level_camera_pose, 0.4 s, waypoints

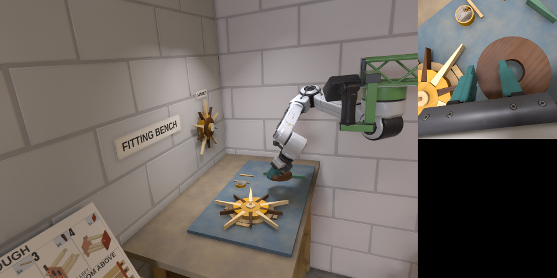R 263 551 1180, -34 81 47, 81 0 58, 40. Base. Camera 679, -3 28 96, 100 9 0
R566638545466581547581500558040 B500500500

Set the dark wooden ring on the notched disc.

R538636521472581552588500547001
